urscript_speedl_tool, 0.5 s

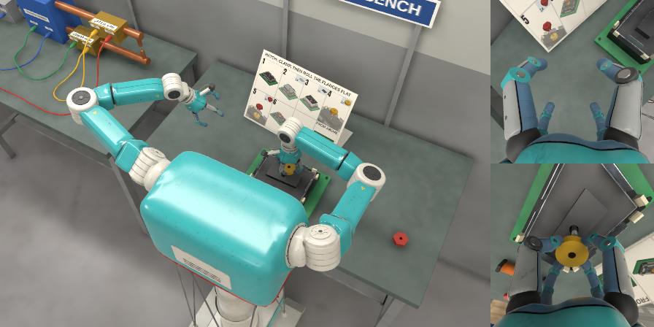R 101 1401 949, 1 100 1, 60 -2 80, 39, tips 0 -26 123, 26 0 123, 0 26 123, -27 0 123. L -179 1304 1144, 52 83 21, 74 -31 -60, 94, tips 0 53 124, 54 0 123, 0 -54 123, -54 0 123. Base. Camera 1522, -3 82 57, 100 4 0

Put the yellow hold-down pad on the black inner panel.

speedl(in_tool([0.021, -0.011, 0.005, 0.02, -0.01, 0.00]), a=5) # right
rq_move(206) # right
set_thumb([0.000, 0.000, 0.000]) # right
set_index([0.000, 0.000, 0.000]) # right
set_middle([0.000, 0.000, 0.000]) # right
set_ring([0.000, 0.000, 0.000]) # right
speedl(in_tool([0.000, 0.000, 0.000, 0.00, 0.00, 0.00]), a=5) # left
rq_move(65) # left
set_thumb([0.000, 0.000, 0.000]) # left
set_index([0.000, 0.000, 0.000]) # left
set_middle([0.000, 0.000, 0.000]) # left
set_ring([0.000, 0.000, 0.000]) # left
set_base([0.000, 0.000, 0.000])
